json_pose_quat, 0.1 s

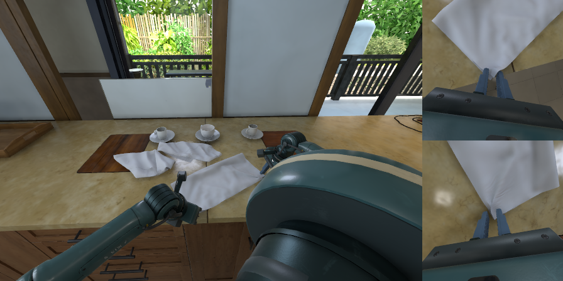R 255 -582 23, 30 1 -95, 83 -49 26, 18. L 355 -250 26, 14 -45 -88, -95 -32 1, 18. Head -47 34. Camera 90 -65 527, 56 -61 -55, -73 -68 0
{"right": {"position": [0.255, -0.582, 0.023], "rotation": [0.072, 0.853, 0.499, 0.136], "gripper": 0.018}, "left": {"position": [0.355, -0.250, 0.026], "rotation": [0.144, 0.789, -0.565, 0.193], "gripper": 0.018}, "head": [-0.825, 0.587]}

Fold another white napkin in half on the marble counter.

{"right": {"position": [0.252, -0.586, 0.032], "gripper": 0.029}, "left": {"position": [0.353, -0.243, 0.035]}}
